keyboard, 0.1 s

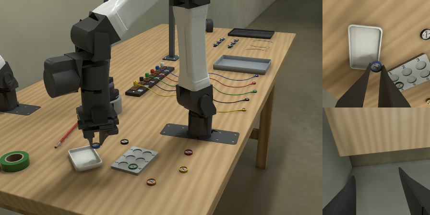R -576 342 775, 1 100 -5, 95 -3 -30, 75. L -152 412 775, -2 100 -1, 95 2 31, 19. Camera 1264, 0 39 92, 100 1 0

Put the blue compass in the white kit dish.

L> a10 f8 w1 e1 x2
